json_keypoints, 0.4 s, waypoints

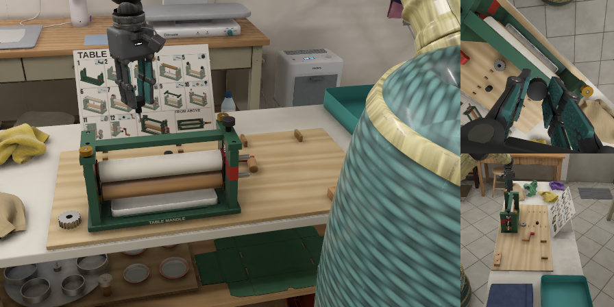R 732 -232 317, -2 -1 -100, 33 94 -2, 28. Base. Camera 65 462 706, 46 -74 -49, -84 -54 2
{"arm": {"points": [733.8, -230.5, 437.2, 723.7, -254.5, 317.7, 739.4, -209.1, 316.9]}, "base": [0.0, 0.0, 0.000]}

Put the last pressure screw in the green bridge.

{"arm": {"points": [804.5, -168.9, 421.6, 806.3, -188.2, 301.7, 800.6, -151.6, 301.5]}}
